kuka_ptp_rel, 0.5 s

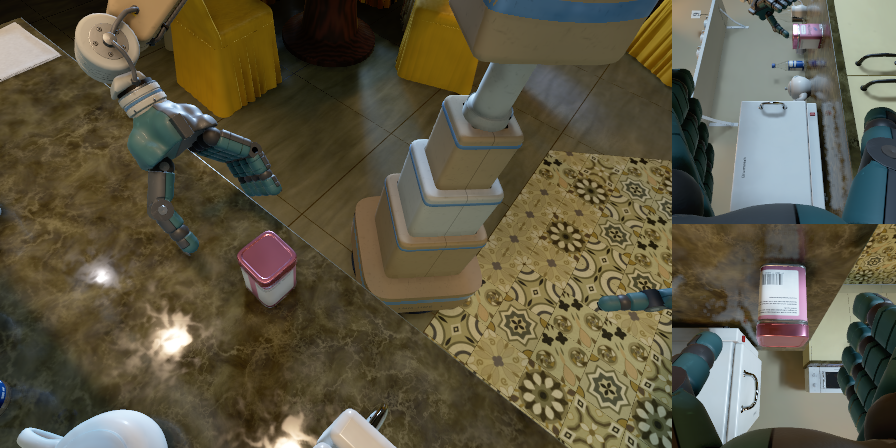R joints -15 80 65 -45 67 -2, 395 -648 149, 50 49 -71, -70 72 0, 125, tips 0 -77 180, 43 74 183, 14 74 183, -14 74 183, -43 74 183. L joints 40 13 36 103 -98 -104, 567 34 153, -13 -99 0, -1 0 -100, 156, tips 0 97 180, 43 -94 183, 14 -94 183, -14 -94 183, -43 -94 183. Torso joints 670. Camera 749 -543 658, -53 12 -84, 10 99 9

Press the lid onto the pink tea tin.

END
